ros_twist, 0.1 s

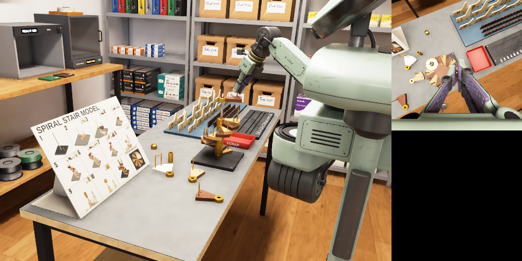R 590 -523 305, 48 -16 -86, -31 -95 1, 3. Base. Camera 112 755 604, 43 -84 -34, -88 -47 4

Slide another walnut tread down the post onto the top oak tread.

twist: {linear: {x: 0.002, y: 0.004, z: -0.037}, angular: {x: 0.00, y: 0.00, z: 0.00}}
gripper: {position: 0.000}
cmd_vel: {linear: {x: 0.000, y: 0.000}, angular: {z: 0.00}}
